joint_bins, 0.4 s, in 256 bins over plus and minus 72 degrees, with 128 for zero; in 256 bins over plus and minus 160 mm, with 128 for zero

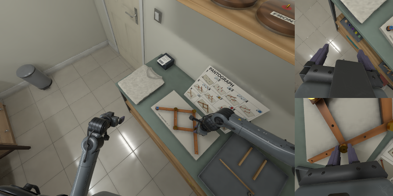R joints 69 48 -106 93 -59 -15 -127, 428 -291 61, 0 0 -100, 98 -18 0, 25. L joints -27 -1 4 132 -5 -77 2, 369 260 157, 47 2 -88, 1 -100 -2, 94. Torso joints 569. Base. Camera 220 14 860, 42 10 -90, 23 -97 0

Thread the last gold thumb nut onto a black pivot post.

128 127 126 127 130 128 116 1 128 128 128 128 128 128 128 255 128 128 128 128
